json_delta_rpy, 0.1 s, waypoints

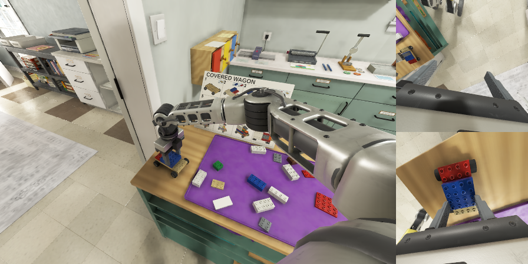R 523 -102 63, 1 0 -100, 54 -84 0, 56. L 356 291 422, 0 0 -100, 0 100 0, 110. Base. Head -24 42. Camera 113 -34 561, 68 -30 -67, -41 -91 0

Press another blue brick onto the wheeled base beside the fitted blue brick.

{"right": {"position": {"x": -0.7, "y": 0.1, "z": 0.0}, "grip": 0.61}, "left": {"position": {"x": 3.2, "y": -0.7, "z": 0.3}, "rotation": {"roll": 0.0, "pitch": 0.2, "yaw": 0.0}}, "base": {"forward": 0.7, "left": 0.0, "turn_left": 0.0}, "head": {"pan": 0.3, "tilt": -0.3}}
